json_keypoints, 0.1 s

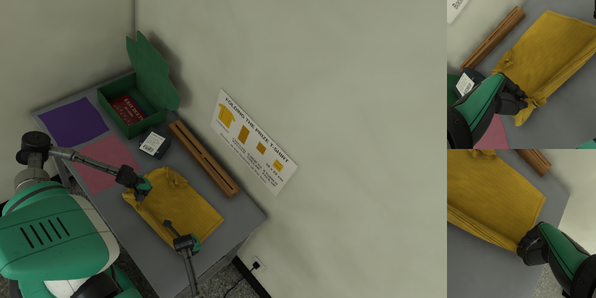R 398 -87 48, -31 1 -95, 95 6 -31, 0, tips 16 46 121, 16 60 126, 4 58 125, -13 52 122, -28 54 110. L 377 195 89, -27 -1 -96, -96 10 27, 0, tips 14 -39 125, 22 -53 127, 2 -51 125, -12 -47 122, -28 -49 109. Base. Camera 7 -356 1534, 48 30 -82, 74 -64 19
{"right": {"points": [435.8, -88.8, 161.7, 388.8, -87.8, 50.9, 407.8, -86.5, 44.7], "thumb": [15.6, 46.3, 121.1], "index": [16.5, 60.4, 125.9], "middle": [4.2, 57.8, 125.4], "ring": [-12.8, 51.6, 121.9], "little": [-27.6, 53.8, 109.6]}, "left": {"points": [409.7, 196.2, 204.9, 367.8, 195.6, 92.0, 387.0, 193.7, 86.7], "thumb": [14.4, -39.4, 125.2], "index": [21.7, -53.2, 126.5], "middle": [2.4, -51.3, 124.8], "ring": [-12.3, -47.2, 121.8], "little": [-27.5, -49.0, 108.8]}, "base": [0.0, 0.0, 0.000]}

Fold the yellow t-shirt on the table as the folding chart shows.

{"right": {"points": [452.5, -85.7, 159.2, 395.9, -87.1, 52.9, 414.3, -85.8, 45.0], "thumb": [19.1, 67.6, 109.4], "index": [20.2, 39.6, 117.8], "middle": [4.7, 47.7, 120.7], "ring": [-12.8, 51.6, 122.0], "little": [-27.6, 54.2, 109.6]}, "left": {"points": [439.6, 199.6, 203.4, 390.1, 196.5, 93.7, 408.9, 196.5, 87.0], "thumb": [20.0, -76.0, 105.9], "index": [19.3, -31.0, 116.3], "middle": [4.4, -42.9, 120.8], "ring": [-12.0, -47.9, 121.7], "little": [-27.5, -48.9, 108.7]}, "base": [0.0, -0.2, 0.000]}
